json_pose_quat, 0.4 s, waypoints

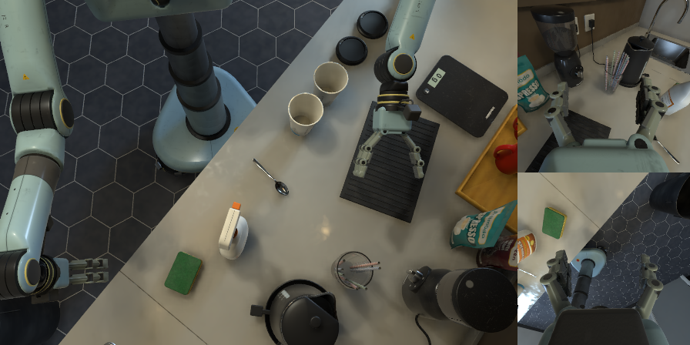R 630 -241 239, 0 0 -100, 0 -100 0, 104. L 517 431 262, 94 -15 -31, -14 -99 6, 104. Camera 674 133 1120, -23 3 -97, 13 99 0
{"right": {"position": [0.630, -0.241, 0.239], "rotation": [0.000, -1.000, 0.000, 0.000], "gripper": 0.104}, "left": {"position": [0.517, 0.431, 0.262], "rotation": [0.063, 0.810, -0.039, 0.582], "gripper": 0.104}}

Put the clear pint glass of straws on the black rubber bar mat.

{"left": {"position": [0.526, 0.441, 0.235], "rotation": [0.112, 0.766, -0.127, 0.621]}}
